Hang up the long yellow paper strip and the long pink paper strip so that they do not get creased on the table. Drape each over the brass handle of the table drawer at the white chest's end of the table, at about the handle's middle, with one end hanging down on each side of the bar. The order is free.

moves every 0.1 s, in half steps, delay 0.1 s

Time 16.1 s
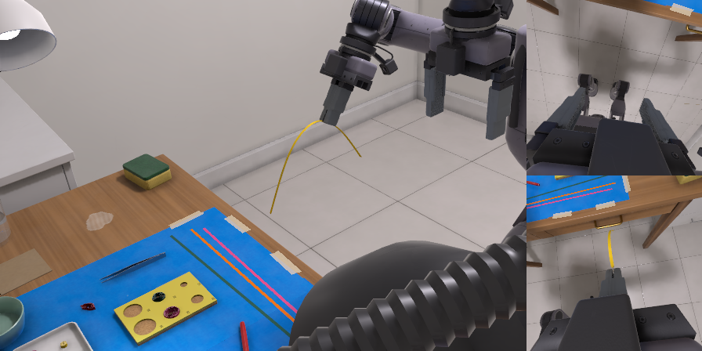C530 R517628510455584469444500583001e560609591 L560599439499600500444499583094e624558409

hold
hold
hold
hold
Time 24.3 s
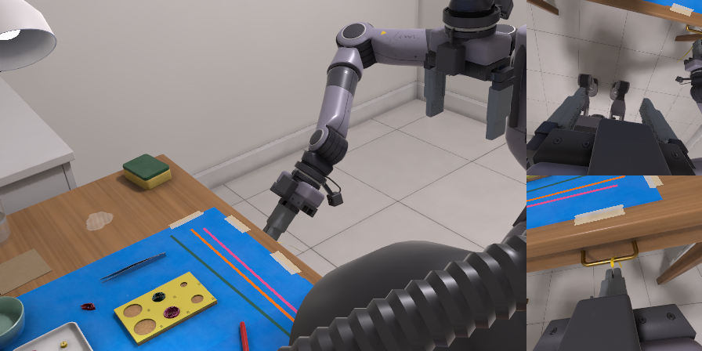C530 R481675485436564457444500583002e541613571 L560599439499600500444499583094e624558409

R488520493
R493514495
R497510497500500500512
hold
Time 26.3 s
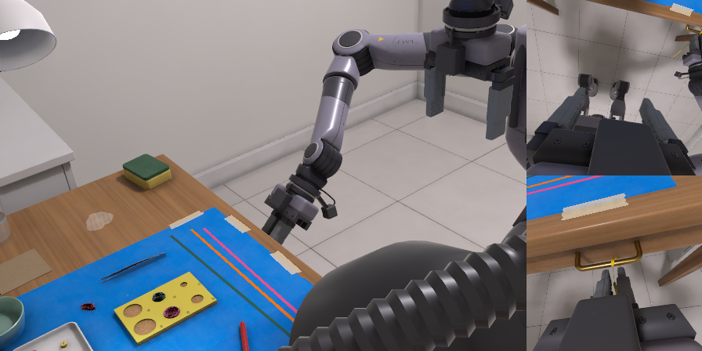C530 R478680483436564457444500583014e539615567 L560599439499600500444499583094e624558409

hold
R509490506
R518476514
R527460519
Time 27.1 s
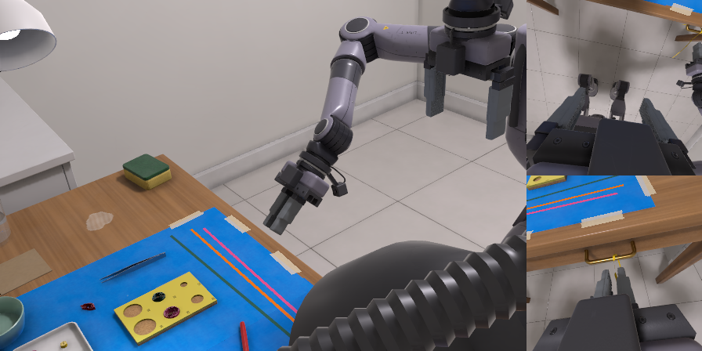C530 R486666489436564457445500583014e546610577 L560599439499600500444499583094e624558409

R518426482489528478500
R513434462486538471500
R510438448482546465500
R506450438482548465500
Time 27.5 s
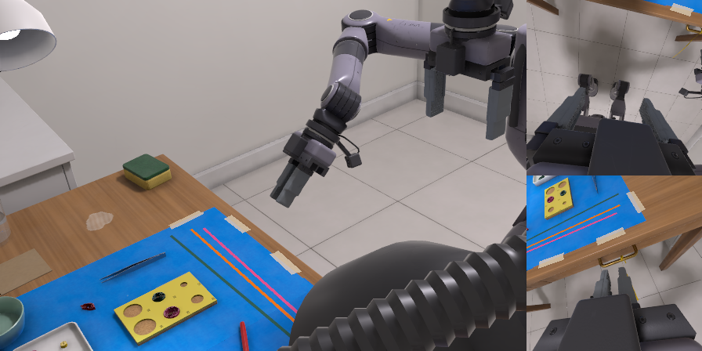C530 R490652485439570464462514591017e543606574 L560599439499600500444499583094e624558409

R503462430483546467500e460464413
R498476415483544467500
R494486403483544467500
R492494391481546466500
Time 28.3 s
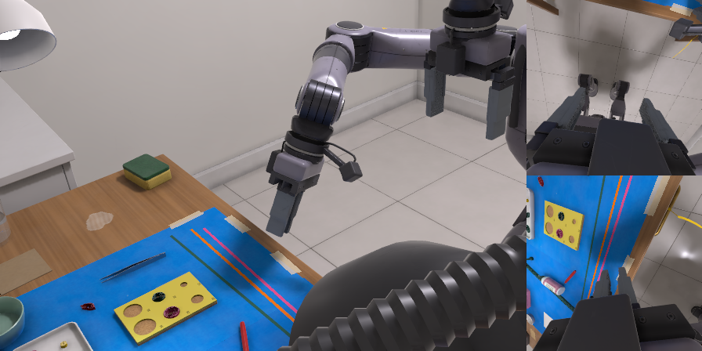C530 R489642444462590478543538582017e531598525 L560599439499600500444499583094e624558409

R487512415487532478500
R485524442490520487500
R482534465493510495500
R483534482498504499500
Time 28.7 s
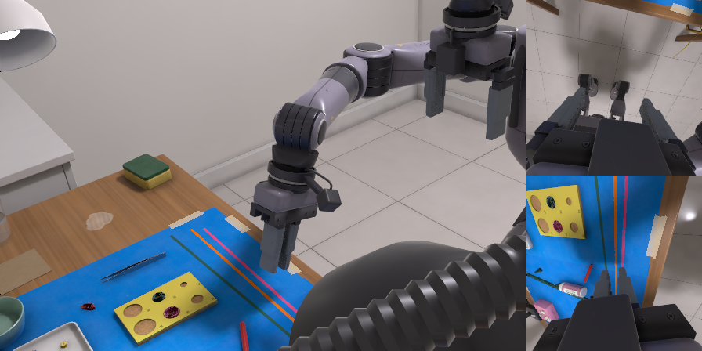C530 R487645426474594477567535565017e536601501 L560599439499600500444499583094e624558409

R489524491
R493512497
hold
hold
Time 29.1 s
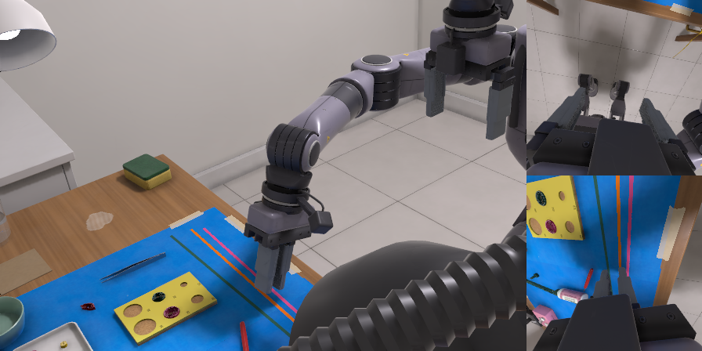C530 R485650423474594476569535564017e539604496 L560599439499600500444499583094e624558409

hold
R500500500
R500502500
R500506500
R500510500498500499500
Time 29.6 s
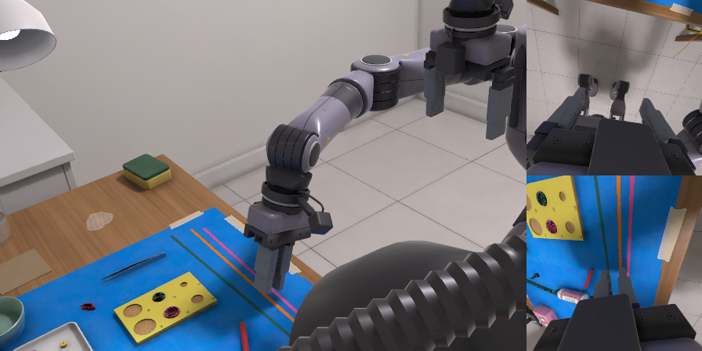C530 R485650423474594476568535564017e538604496 L560599439499600500444499583094e624558409

R502512501
R502512501
R500512500499500502500
R500512500
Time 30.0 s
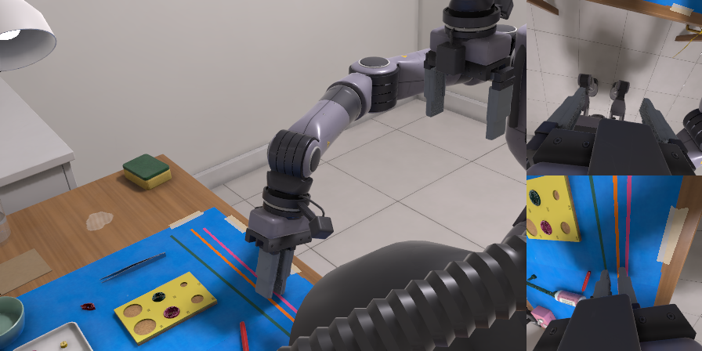C530 R485653423474593475568536563017e538605497 L560599439499600500444499583094e624558409

R500512500
R500510500
R500510500
R500500500
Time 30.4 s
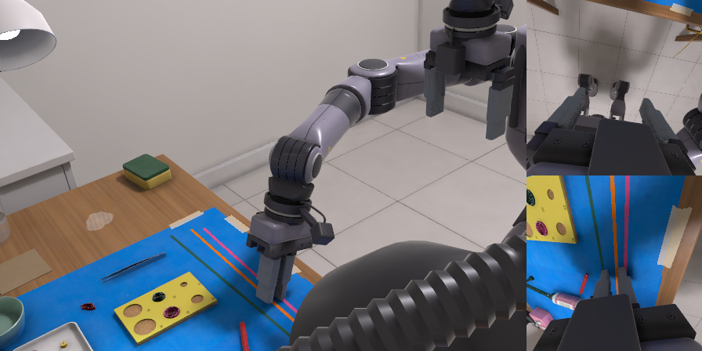C530 R485655423473593475568537563016e537607498 L560599439499600500444499583094e624558409

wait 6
R500504500
R500508500
R495510507
R490512515
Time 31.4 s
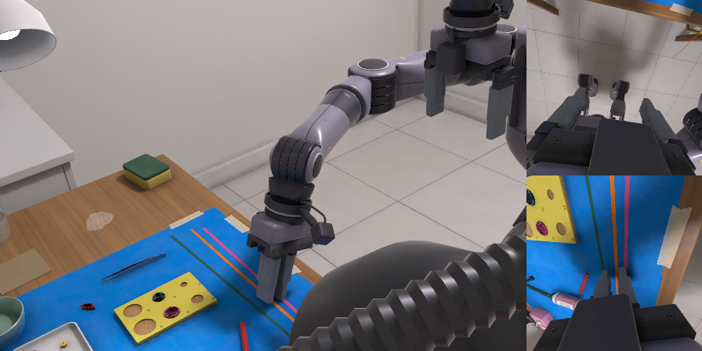C530 R485655423473593475568537563016e537607498 L560599439499600500444499583094e624558409

R482510527
R480510539
R480512550
R485512559
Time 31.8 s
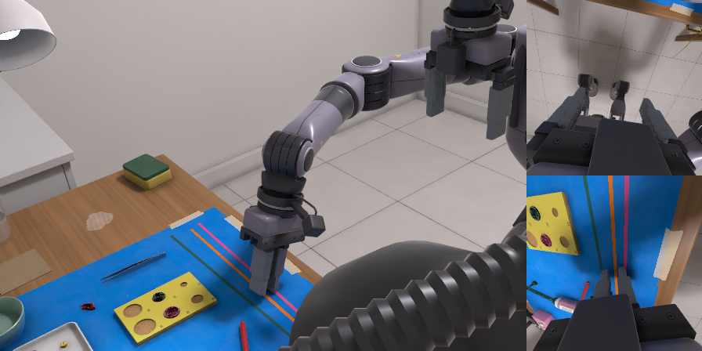C530 R482655429473593475568537563016e535607503 L560599439499600500444499583094e624558409

R486510566
R489510569
R490512567
R492512562
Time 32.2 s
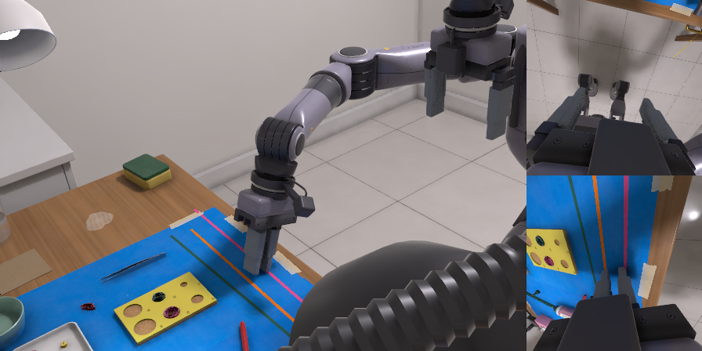C530 R479655442473593474568537563016e531607516 L560599439499600500444499583094e624558409

R493512549
R496512537
R497512524
hold
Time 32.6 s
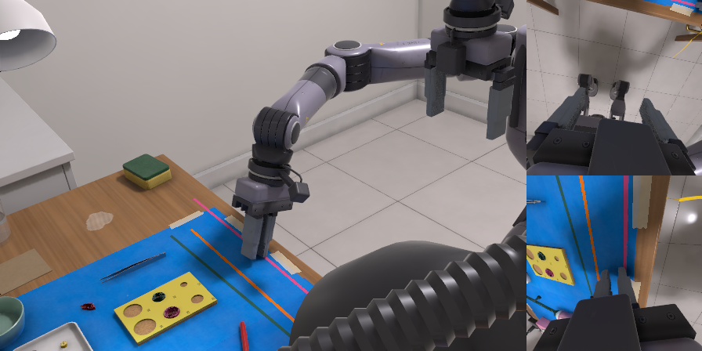C530 R478655451473593474568538563016e530607526 L560599439499600500444499583094e624558409

hold
R498500504504502495500
R501500507508504490500
R503500508516508483500
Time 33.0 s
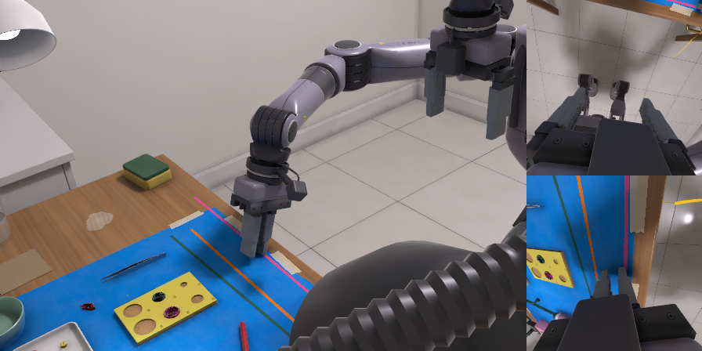C530 R478655452476594477570533563016e530606525 L560599439499600500444499583094e624558409

R505500509523514475500
R508502507524514473500
R508504507521514474500
R504504506519512480500
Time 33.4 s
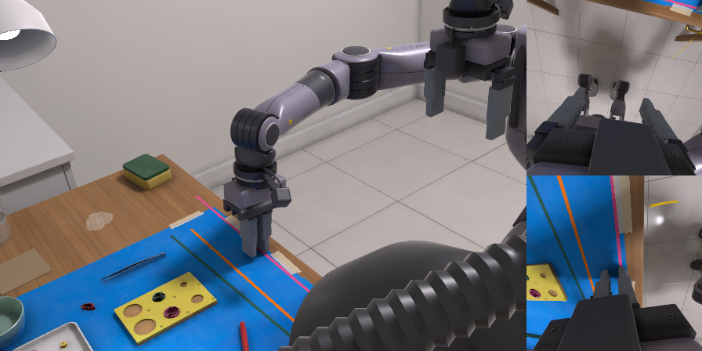C530 R480655453491599493579511560017e532605513 L560599439499600500444499583094e624558409

R505504504514508486500
R505502504507504494500
hold
hold
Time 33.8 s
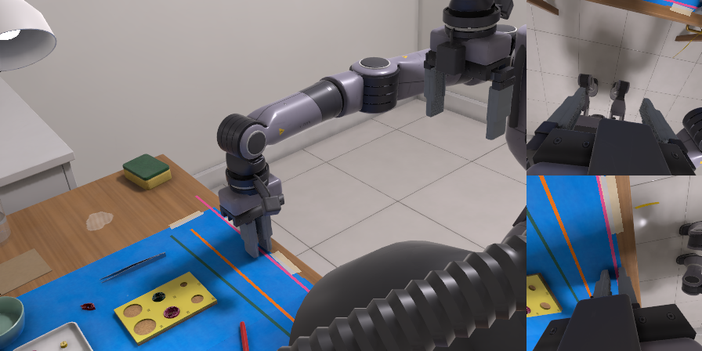C530 R481656454501600501583499556017e538606497 L560599439499600500444499583094e624558409

R500500500500500500500
hold
R501502498498502499500
R502504496
R503504499498500499500
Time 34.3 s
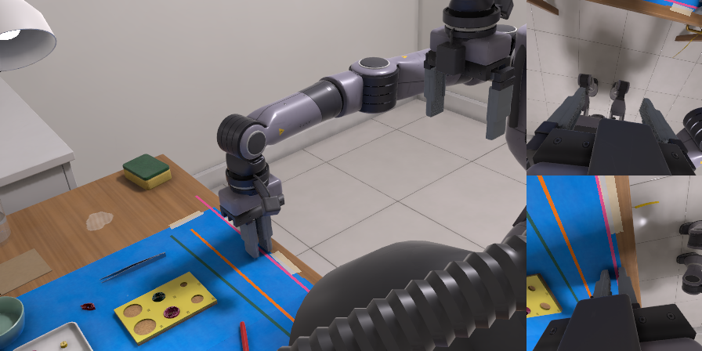C530 R481656454501600500583499555017e538606497 L560599439499600500444499583094e624558409

R502504501
R500506500
R501508498
R500500500
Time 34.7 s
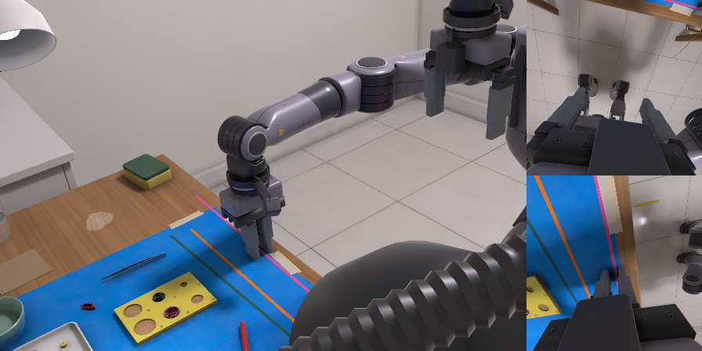C530 R481657454501600500583499555016e537606499 L560599439499600500444499583094e624558409

hold
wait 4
R501504498
R501510498
hold
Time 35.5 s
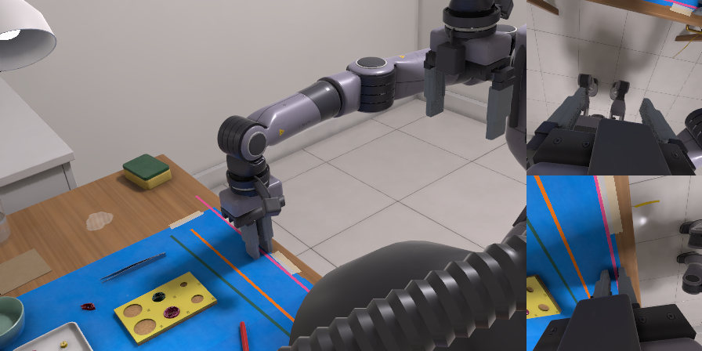C530 R481657454501600500583499555016e537606499 L560599439499600500444499583094e624558409

hold
hold
R501510498500500500500
hold
hold
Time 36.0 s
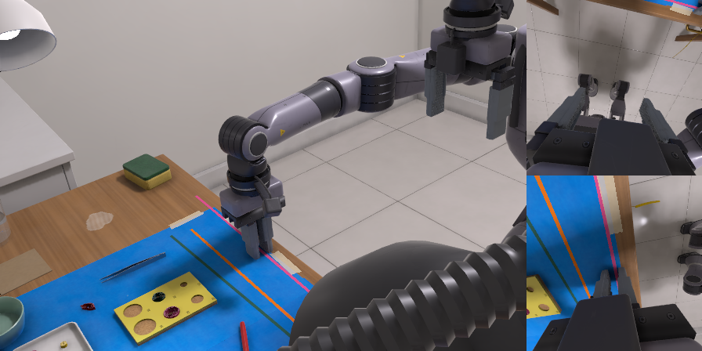C530 R481657454500600500583500555016e537606499 L560599439499600500444499583094e624558409

hold
R501512498501500498484
hold
hold
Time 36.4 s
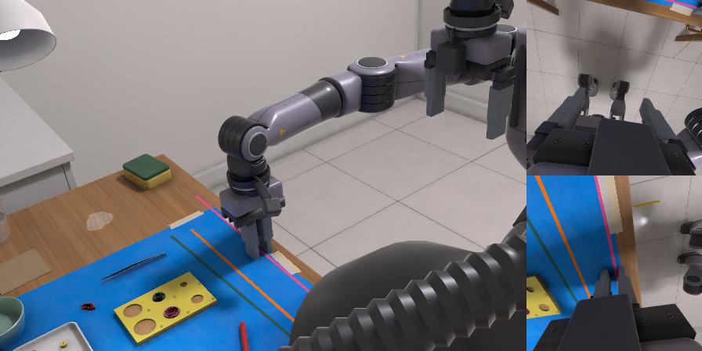C530 R481657454500600500583500555016e537606499 L560599439499600500444499583094e624558409

hold
hold
hold
hold
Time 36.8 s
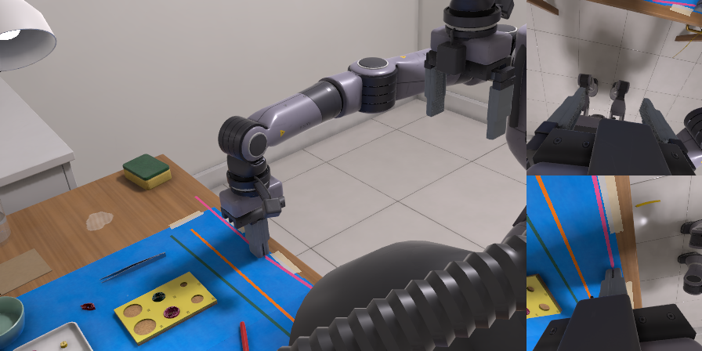C530 R481657454500600500583500555002e537606498 L560599439499600500444499583094e624558409

hold
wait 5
R503496503500498500500
R507480505502496501500
R507458509501494503500
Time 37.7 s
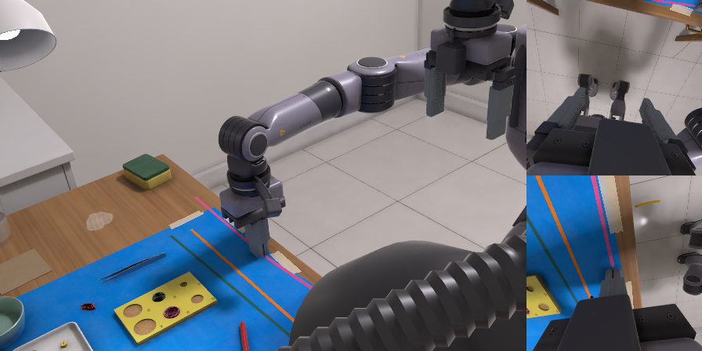C530 R481657454500600500583500556002e537606500 L560599439499600500444499583094e624558409

R511446511501490503500
R514432519500486504500
R520422521501482507500
R525424529501478509500
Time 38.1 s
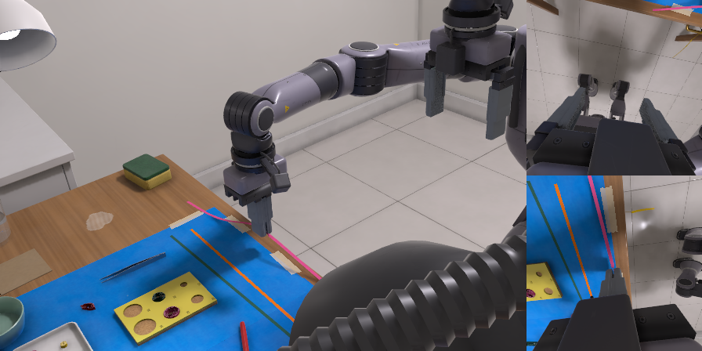C530 R484645456497600501579502562002e534600508 L560599439499600500444499583094e624558409

R529434535503472510500
R531446541502468512500
R534460544504464512500
R538472550503460514500
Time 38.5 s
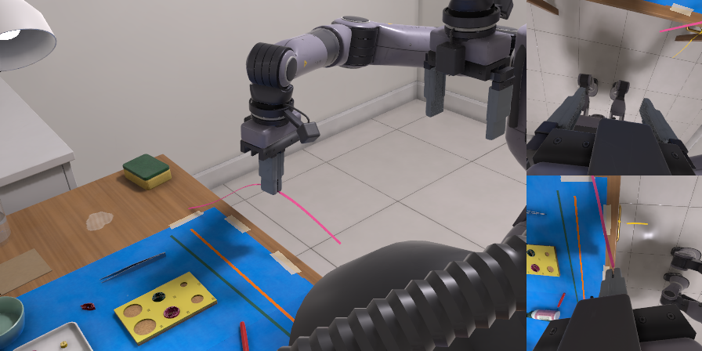C530 R490630464488599501564507577002e532593524 L560599439499600500444499583094e624558409

R545478555502456516500
R548482558503452519500
R546486557503452519500
R544490557504452517500
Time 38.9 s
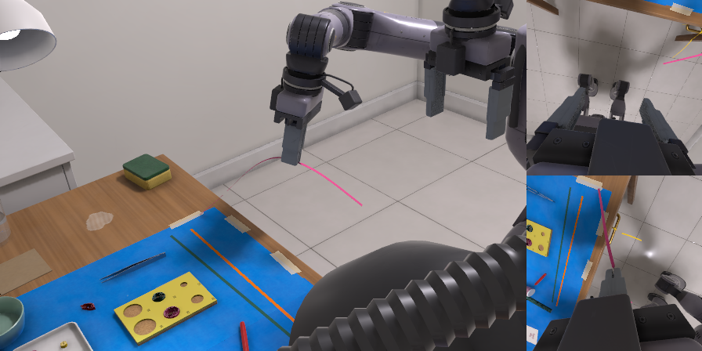C530 R499625476475597497534512593002e533592543 L560599439499600500444499583094e624558409

R541494558506452517500
R539498553504454517500
R536502549504454517500
R532506548504454517500
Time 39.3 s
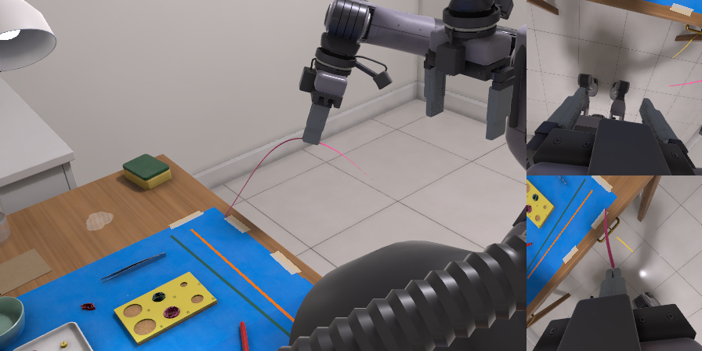C530 R509624488464593489498511599002e538595562 L560599439499600500444499583094e624558409

R532512548504454517500
R533514546504456517500
R530512542502460516500
R523508533502468512500
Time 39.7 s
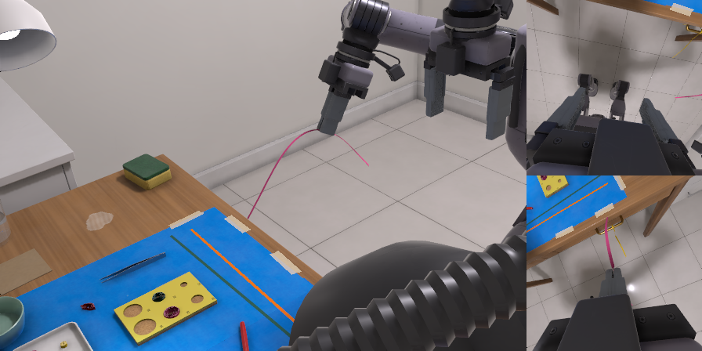C530 R516626498457588478463505593002e547601578 L560599439499600500444499583094e624558409

R518506525503476510500
R511506515502484505500
R506504511501490503500
R504502506
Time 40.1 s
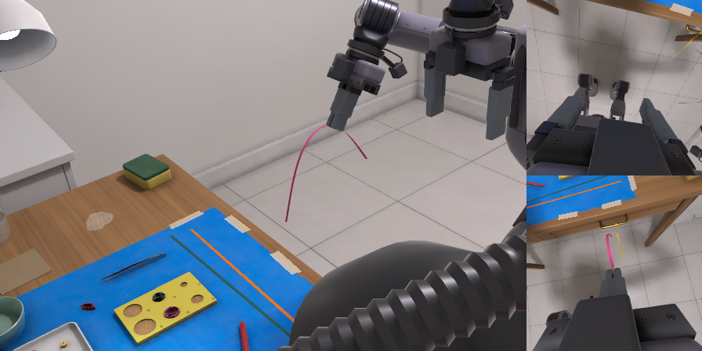C530 R520627504455585471446500584002e555606587 L560599439499600500444499583094e624558409

R501500503500498500500
R500500500
hold
hold
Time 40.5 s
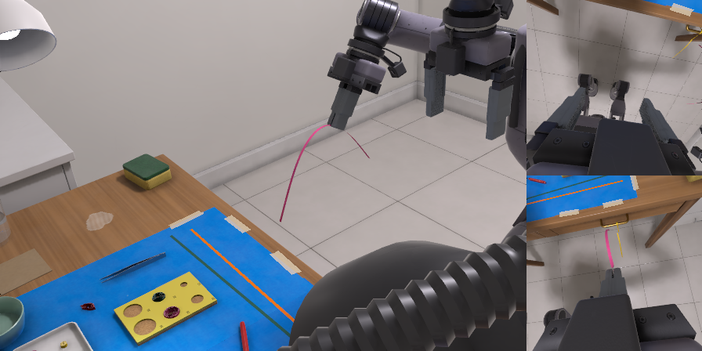C530 R521628505456584469443500582002e557607588 L560599439499600500444499583094e624558409

hold
hold
hold
hold
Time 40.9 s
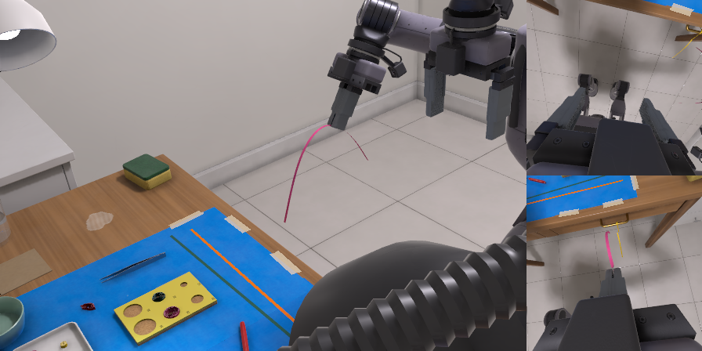C530 R521628505456584470444500583002e557607588 L560599439499600500444499583094e624558409

hold
hold
hold
hold
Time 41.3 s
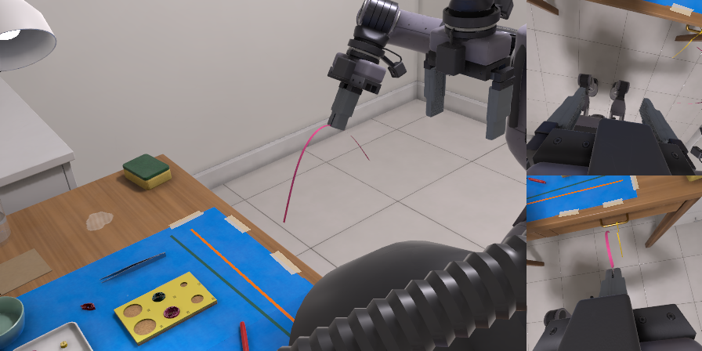C530 R521628505456584470444500583002e557607588 L560599439499600500444499583094e624558409

hold
hold
hold
hold
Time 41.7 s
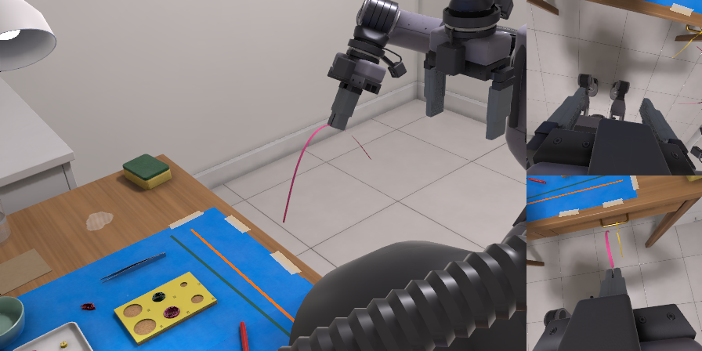C530 R521628505456584470444500583002e557607588 L560599439499600500444499583094e624558409

hold
hold
hold
hold
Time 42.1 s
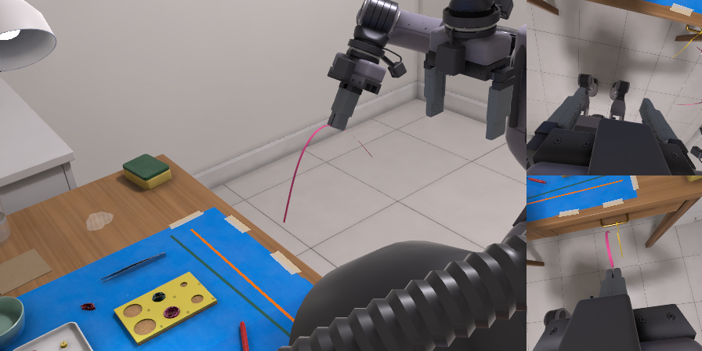C530 R521628505456584470444500583002e557607588 L560599439499600500444499583094e624558409

hold
hold
hold
hold
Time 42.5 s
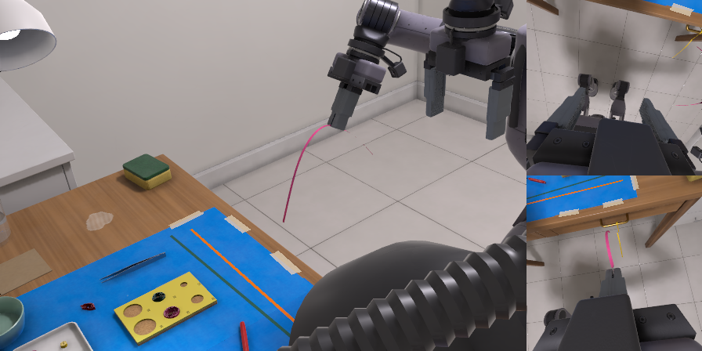C530 R521628505456584470444500583002e557607588 L560599439499600500444499583094e624558409

hold
hold
hold
hold
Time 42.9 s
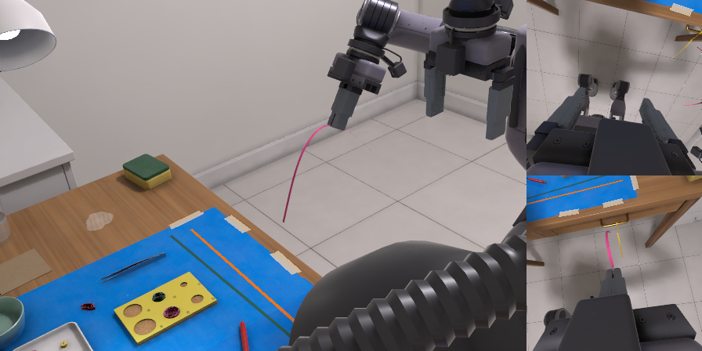C530 R521628505456584470444500583002e557607588 L560599439499600500444499583094e624558409

hold
hold
hold
hold
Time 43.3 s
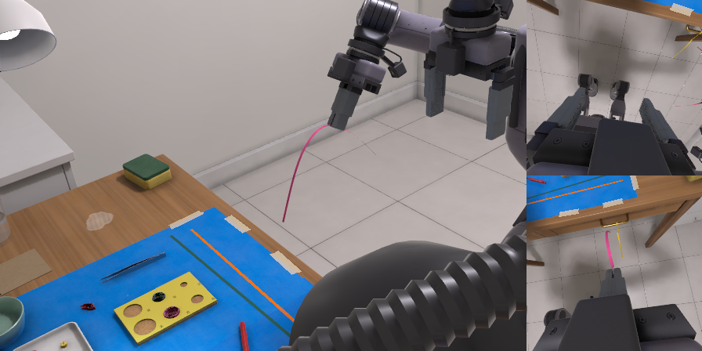C530 R521628505456584470444500583002e557607588 L560599439499600500444499583094e624558409

hold
hold
hold
hold
